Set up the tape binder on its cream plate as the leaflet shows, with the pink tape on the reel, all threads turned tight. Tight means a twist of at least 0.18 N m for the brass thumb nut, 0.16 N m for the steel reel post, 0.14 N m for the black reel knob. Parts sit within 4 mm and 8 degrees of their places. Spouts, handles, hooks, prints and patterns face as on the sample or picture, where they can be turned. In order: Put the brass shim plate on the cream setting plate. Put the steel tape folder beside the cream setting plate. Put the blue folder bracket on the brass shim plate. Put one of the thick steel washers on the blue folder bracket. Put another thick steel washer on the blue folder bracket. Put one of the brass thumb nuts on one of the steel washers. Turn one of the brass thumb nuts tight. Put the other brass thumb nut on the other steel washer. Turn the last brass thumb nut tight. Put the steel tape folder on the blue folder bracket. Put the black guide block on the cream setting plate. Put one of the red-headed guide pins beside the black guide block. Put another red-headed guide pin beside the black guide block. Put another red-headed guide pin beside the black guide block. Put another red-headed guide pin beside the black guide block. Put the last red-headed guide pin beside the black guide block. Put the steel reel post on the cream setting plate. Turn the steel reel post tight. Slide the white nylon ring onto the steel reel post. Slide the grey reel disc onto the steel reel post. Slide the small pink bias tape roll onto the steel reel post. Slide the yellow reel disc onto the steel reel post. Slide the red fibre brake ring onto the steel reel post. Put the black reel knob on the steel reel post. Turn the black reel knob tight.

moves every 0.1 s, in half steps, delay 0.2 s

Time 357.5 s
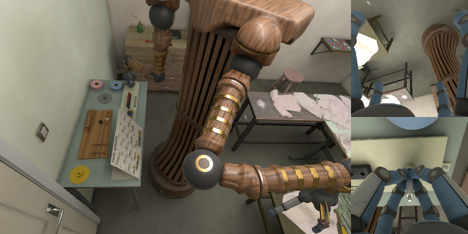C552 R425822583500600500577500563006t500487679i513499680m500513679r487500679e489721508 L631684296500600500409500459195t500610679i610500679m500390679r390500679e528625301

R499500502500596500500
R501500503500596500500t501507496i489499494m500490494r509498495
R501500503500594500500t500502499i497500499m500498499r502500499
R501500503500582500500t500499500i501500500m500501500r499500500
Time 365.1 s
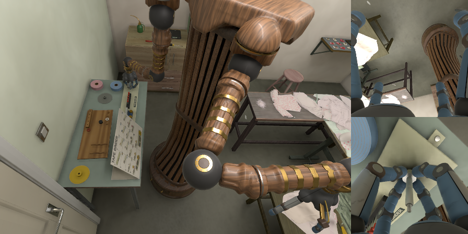C552 R425826583500600500599500485021t500480678i520500678m500521678r479499678e488721509 L631684296500600500409500459195t500610679i610500679m500390679r390500679e528625301

R502500501500428500500t500498500i502500500m499502500r498499500
R500500500500408500500t500497500i503500500m500503500r497500500
R499500502500406500500t500496500i504500500m500504500r496501499
R501500503500406500500e498500499
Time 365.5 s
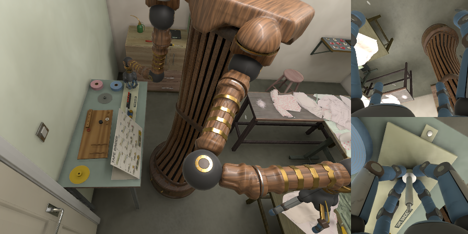C552 R425826583500600500597500476026t500477678i523500678m500523678r477499679e488721508 L631684296500600500409500459195t500610679i610500679m500390679r390500679e528625301

R502500501500406500500i503500500r497500500
R500500500499406502500t500499500m500502500
R502500501500406500500i502500501
R502500501500406500500t500499501m500501501
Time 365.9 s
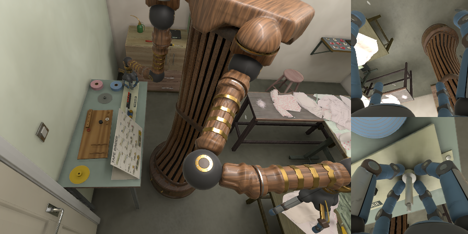C552 R425826583500600500589500546034t500473678i526500678m500526678r473500678e488721508 L631684296500600500409500459195t500610679i610500679m500390679r390500679e528625301

R501500503500406500500
R501500503500406500500e500498504
R501500503500406500500
R502500501500406500500
